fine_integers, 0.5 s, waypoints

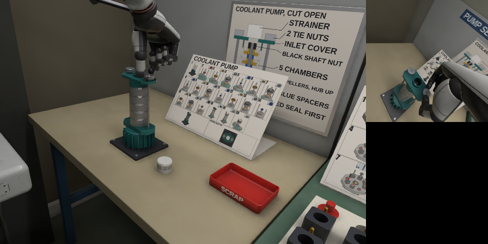R 532 -128 253, 0 0 -100, 91 41 0, 10, tips 24 43 155, 25 87 157, 9 62 100, -14 57 90, -30 56 81. Base. Camera 46 -711 457, 68 61 -41, 69 -72 7
53233,-12805,25324,16997,26381,30,1022,2399,4282,15513,2508,8672,15693,885,6196,10027,-1376,5724,8974,-2994,5637,8075,0,0,0

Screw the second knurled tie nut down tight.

53162,-12861,25091,22162,22181,40,0,2620,6300,14651,2890,6764,14699,893,6205,9186,-1459,5832,8184,-2970,5826,7427,13,-11,-4
